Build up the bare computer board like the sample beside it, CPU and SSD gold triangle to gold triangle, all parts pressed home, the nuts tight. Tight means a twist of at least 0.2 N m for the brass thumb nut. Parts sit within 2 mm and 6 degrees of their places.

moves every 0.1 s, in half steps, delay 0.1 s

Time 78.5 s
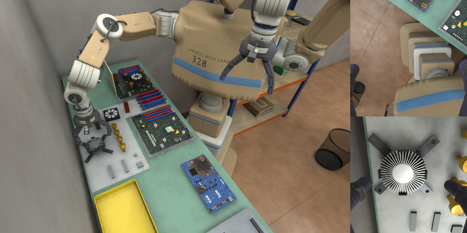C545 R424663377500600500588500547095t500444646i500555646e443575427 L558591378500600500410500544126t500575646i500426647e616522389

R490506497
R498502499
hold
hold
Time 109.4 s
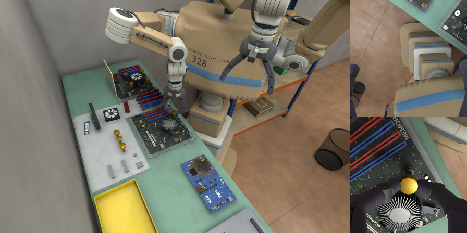C545 R504663419499600500598501478017t500483644i500516645e458567420 L558591378500600500410500544126t500575646i500426647e615522389

R501496503498622499500
R501496503498616499500
R502496501500572500500e504500501
R502496501500526500500
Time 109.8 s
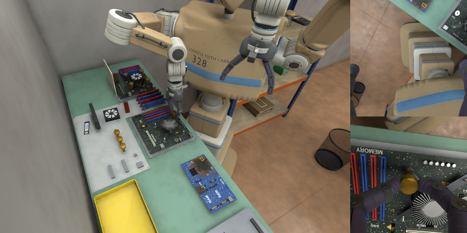C545 R504663419500600500549500413017t500483644i500516645e457568419 L558591378500600500410500544126t500575646i500426647e615522388

hold
R501496503500500500500
hold
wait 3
R502496501500498500500t500522490i500467482
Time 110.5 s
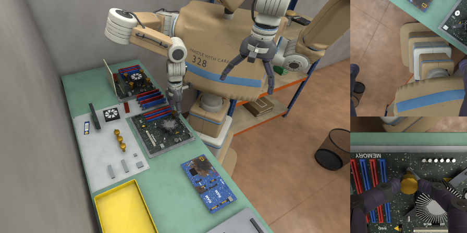C545 R504663419500600500544500410017t500483644i500516645e458567420 L558591378500600500410500544126t500575646i500426647e615522389

R502496501500492500500t500499500i500499500
R502496501499464502500t500498500i500502500
R501498503501432503500t500497500i500504500
R501498503502406501500
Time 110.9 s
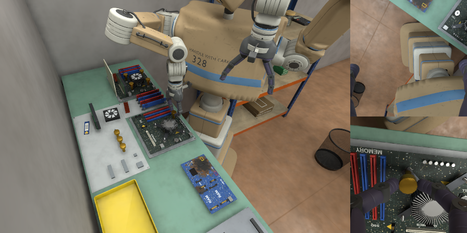C545 R504663418500600500560500420022t500480645i500518646e458567419 L558591378500600500410500544126t500575646i500426647e615522389

R499498502500390500500e495492503
R499498502500380500500
R501498503500378500500i500501500
R501498503500380500500t500499501i500502501
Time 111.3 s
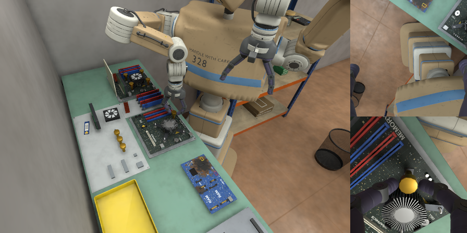C545 R504663418499600500599501489025t500479645i500521645e458566420 L558591378500600500410500544126t500575646i500426647e615522389

R499498502500376500500t500498501i500503501e499494502
R499498502500378500500t500498501
R499496502500378500500t500498500
R501498503500380500500t500498500
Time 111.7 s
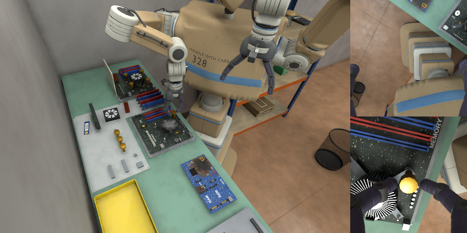C545 R504663418500600500570500571030t500477646i500523646e459566420 L558591378500600500410500544126t500575646i500426647e615522388

R501498503500380500500i500501500e504494501
R501498503500378500500
R499496502500376500500
R499498502500378500500
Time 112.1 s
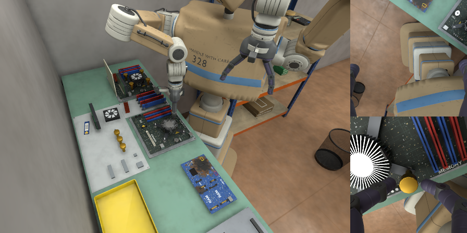C545 R504663419500600500489500599032t500475646i500524646e459565420 L558591378500600500410500544126t500575646i500426647e615522388

R499498502500378500500
R501498503500378500500e504494501
R501498503500378500500
R501498503500378500500
